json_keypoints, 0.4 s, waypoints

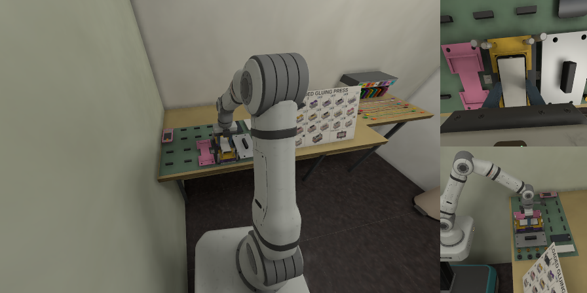R 560 62 908, 0 0 -100, 10 -100 0, 47. Camera 4 142 1456, 69 -7 -72, -10 -99 0
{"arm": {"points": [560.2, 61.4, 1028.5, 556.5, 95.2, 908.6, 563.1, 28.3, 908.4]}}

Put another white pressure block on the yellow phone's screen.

{"arm": {"points": [559.4, 61.6, 1027.8, 555.7, 102.7, 907.9, 563.7, 20.9, 907.7]}}
